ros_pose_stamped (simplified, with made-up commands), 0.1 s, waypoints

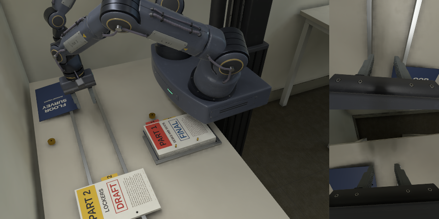R 452 -324 820, -12 0 -99, -99 4 12, 46. L 462 -60 821, -12 1 -99, 99 -4 -12, 46. Base. Camera 556 835 1510, -32 -69 -65, -91 42 0
right_pose: {position: {x: 0.4520, y: -0.3237, z: 0.8203}, orientation: {x: 0.693, y: -0.719, z: -0.044, w: 0.042}}
right_gripper: {position: 0.0464}
left_pose: {position: {x: 0.4622, y: -0.0604, z: 0.8206}, orientation: {x: -0.720, y: -0.691, z: 0.040, w: 0.045}}
left_gripper: {position: 0.0458}
base: {forward: 0.0000, left: 0.0000, turn_left: 0.000}

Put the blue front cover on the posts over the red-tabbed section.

right_pose: {position: {x: 0.4522, y: -0.3244, z: 0.8199}, orientation: {x: 0.698, y: -0.713, z: -0.041, w: 0.042}}
left_pose: {position: {x: 0.4624, y: -0.0611, z: 0.8204}, orientation: {x: -0.716, y: -0.696, z: 0.042, w: 0.042}}
base: {forward: 0.0029, left: -0.0024, turn_left: 0.001}
